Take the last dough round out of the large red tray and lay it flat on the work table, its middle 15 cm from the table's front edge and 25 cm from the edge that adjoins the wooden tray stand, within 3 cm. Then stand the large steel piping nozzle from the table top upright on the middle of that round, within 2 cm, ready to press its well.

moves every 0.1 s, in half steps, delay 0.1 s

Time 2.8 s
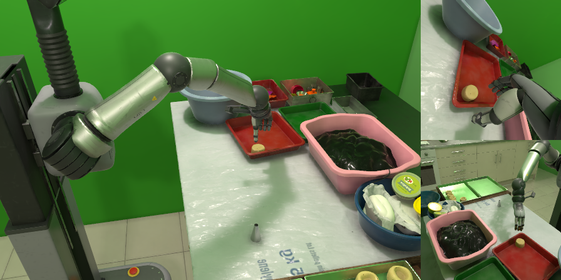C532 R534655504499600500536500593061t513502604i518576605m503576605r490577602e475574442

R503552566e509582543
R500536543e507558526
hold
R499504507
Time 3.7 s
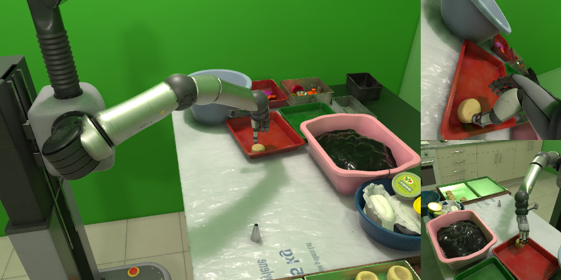C532 R535664516500600500533500595061t513502604i518576605m503576605r490577602e477590450

R496516488504524507500
R497520486505532509500
R498520487505536509500
R497524490505536509500e499494498
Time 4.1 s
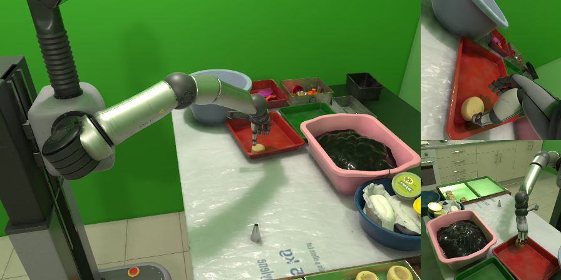C532 R535666514497600502543500590061t513502604i518576605m503576605r490577602e477589450

R498526492506534508500
R500534496505524506500
R499540498
R498538501
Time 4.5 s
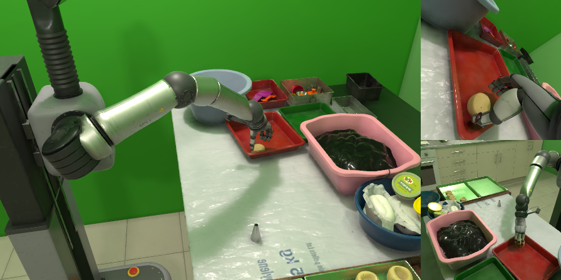C532 R535672513492599506561500579061t513502604i518576605m503576605r490577602e477590450

R498528501500502500500
R498516501
hold
hold
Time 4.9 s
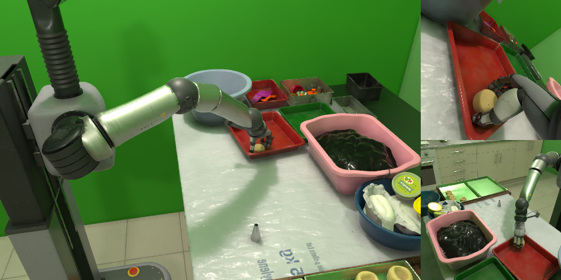C532 R535676513492599507562500579061t513502604i518576605m503576605r490577602e477593451

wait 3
R497498499
R497496499
hold
hold
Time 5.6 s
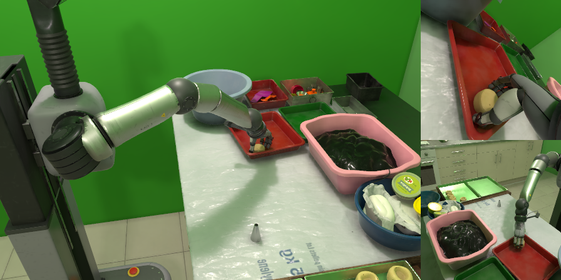C532 R535676513492599507562500579061t513502604i518576605m503576605r490577602e477593451

hold
Rt500504500i500497500m500496500r500496500
Rt500510500i500490500m500495500r500490500
Rt500505500m500495500r500495500
Rt500504500i500496500m500495500r500495500
Rt500504500i500498500m500495500r500497500
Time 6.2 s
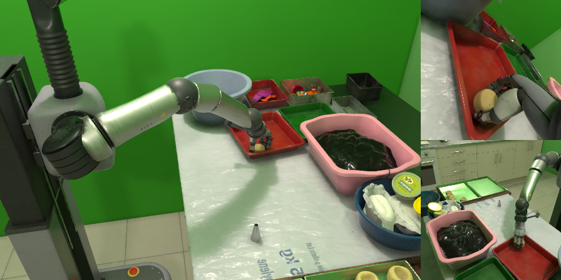C532 R535676513492599507562500579049t513509604i518568606m503571605r490569602e477593451

Ri500498500m500499500r500494500
R498496501t500505500i500496500r500495500
R498484501m500499500r500496500
R498468501t500504500i500497500r500497500
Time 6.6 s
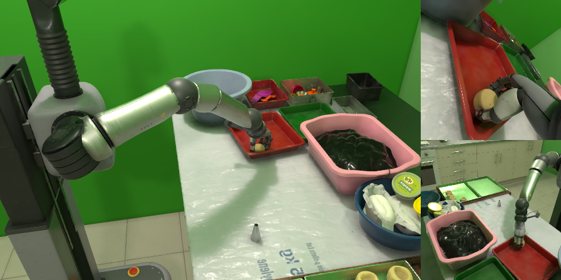C532 R535676513492599507562500579043t513512605i518566606m503569605r490564602e477592451

R497446499t500504500i500497500m500498500r500497500e495462491
R496432497m500498500r500497500
R495432487i500497500m500498500r500497500
R493442481m500498500
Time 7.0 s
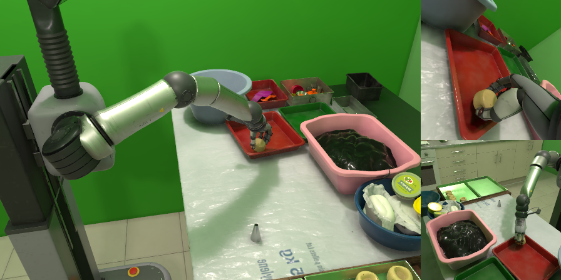C532 R534667513492599507562500579038t513514605i518563606m503567605r490560602e476584449

R492462484m500498500r500498500
Rr500498500
R496494497i500498500m500498500
Rr500498500
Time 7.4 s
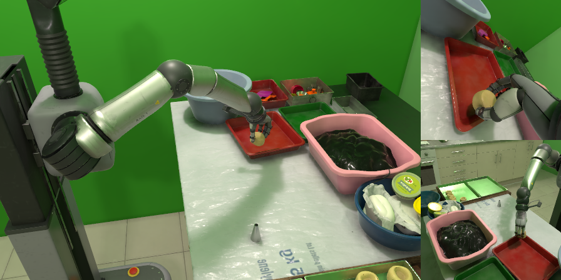C532 R533661510492599507562500579036t513515605i518562606m503565605r490558602e475580448

hold
R497498495
R491498473m500499500
R481498447500502500500r500499500
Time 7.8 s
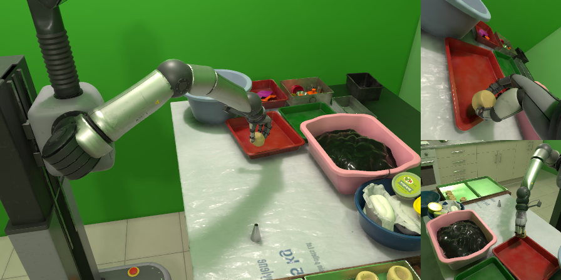C532 R533661510492599507562500579035t513515605i518561606m504564606r490557602e475580448

R473496417500504500500
R463496398500506500500t500502500i500498500e500440426
R460496388500508500500e499442415
R458498384498508501500m500499500
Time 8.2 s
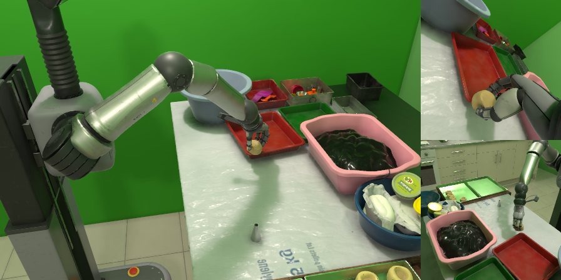C532 R529661495492599507564499577034t513515605i518560606m504563606r490556603e476572438

R458498382498508501500t500503500r500499500
R458498382498508501500r500498500
R456500383500508500500i500498499m500498499
R457506385500508500500
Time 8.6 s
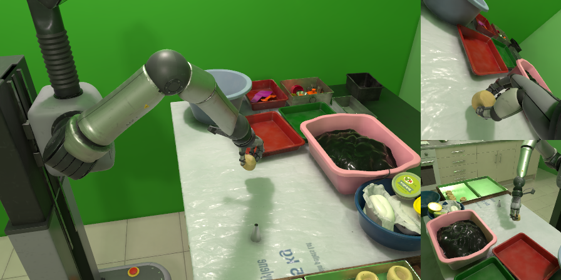C532 R521661472493599507568500573032t513516605i518559606m504562605r490555603e476563413

R459514386498508501500
R461524390498508501500m500499500
R465538406
R470550423e495556399
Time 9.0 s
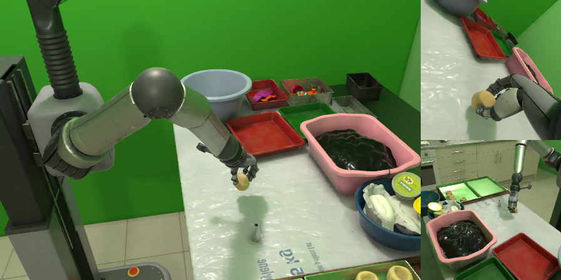C532 R514665452493599508572499570031t513516605i518558605m504561605r490555603e474566391

R482558451
R489556474
R495544491
R497530499e510542479
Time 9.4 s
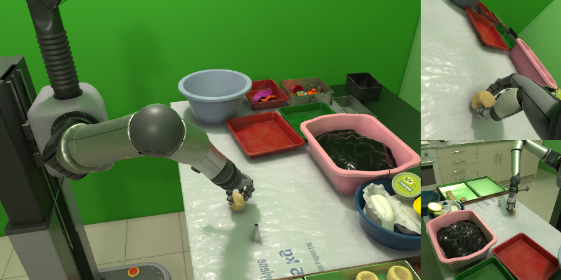C532 R512674446493599508572500570031t513516605i518558605m504561605r490555603e474575381

R498516501e504526487
R500508500
hold
hold
